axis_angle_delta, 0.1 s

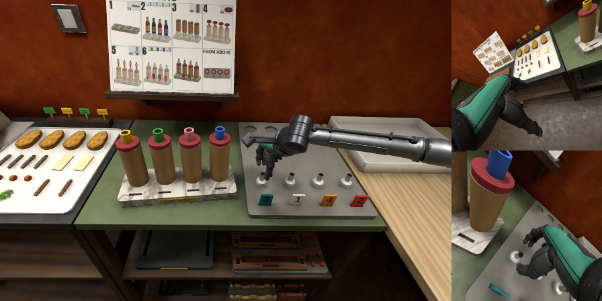R 529 -332 85, 0 2 -100, 97 -26 0, 48, tips 15 15 125, 24 78 125, 6 78 125, -10 40 66, -21 39 60. L 431 369 242, 0 0 -100, -100 0 0, 96, tips 15 12 123, 21 -106 124, 4 -106 125, -13 -107 122, -28 -104 102. Base. Head -22 33. Camera 126 -33 535, 72 -31 -62, -37 -93 4

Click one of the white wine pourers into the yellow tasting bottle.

right position: 0.0 0.0 -0.1; rotation: -0.15 -0.86 -0.49 0.2; thumb: 0.0 0.0 0.0; index: 0.0 0.0 0.0; middle: 0.0 0.0 0.0; ring: 0.0 0.0 -0.1; little: 0.0 0.1 -0.1
left position: 0.0 0.0 0.0
base: 0.0 0.0 0.0
head: 0.2 -0.1
